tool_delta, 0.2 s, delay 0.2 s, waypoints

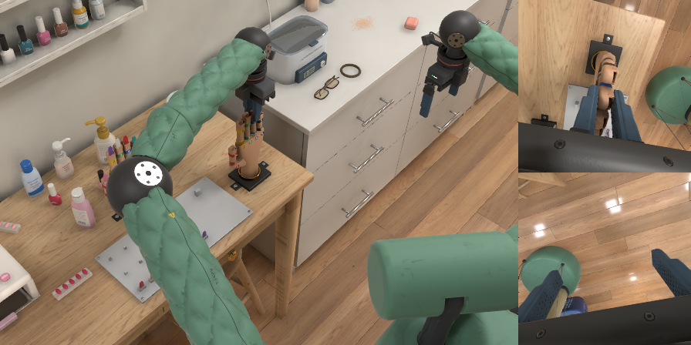R 457 1046 1207, 0 100 0, 73 0 68, 110. L -7 1095 1209, 1 100 0, 73 -1 -69, 17. Base. Camera 1313, 1 74 68, 100 -1 0

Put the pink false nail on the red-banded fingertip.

R500500500500500500500 L499499494500500500510 B500500500
